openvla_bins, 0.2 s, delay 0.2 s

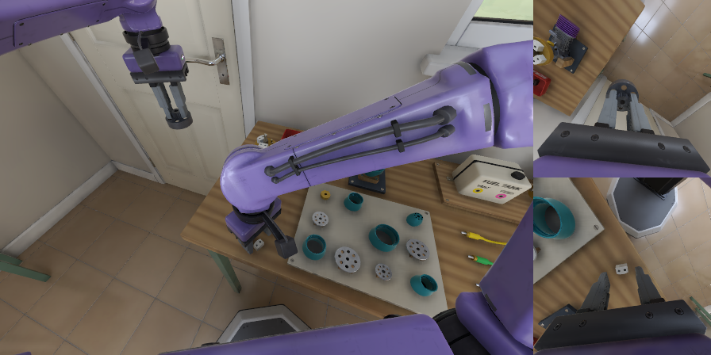R -22 132 431, 0 65 76, -69 55 -46, 46. L -206 -153 447, 0 64 77, -99 9 -8, 21. Base. Head -7 50. Camera 455, 0 -64 -77

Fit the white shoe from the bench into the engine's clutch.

128 130 131 128 128 128 81 128 128 128 128 128 128 0 128 128 128 128 128
